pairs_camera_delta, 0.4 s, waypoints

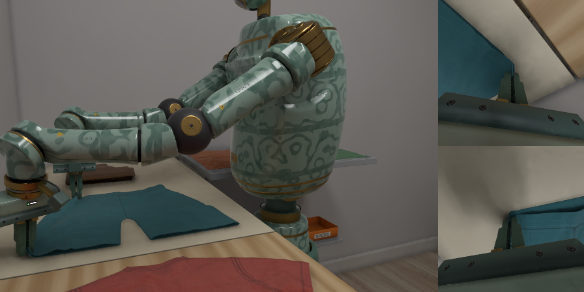R -411 141 995, -1 99 17, 93 -5 37, 4. L -377 197 669, -18 94 28, -61 12 -78, 3. Base. Camera 1125, 0 -99 -17

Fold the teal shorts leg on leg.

R: position x=+4 y=-12 z=+0 rotation rx=-1.2 ry=-0.3 rz=+2.2 grip=-4 | L: position x=+8 y=-32 z=-2 rotation rx=-2.9 ry=+2.7 rz=+1.9 grip=-3 | base forward=+0 left=+0 turn_left=+0.0
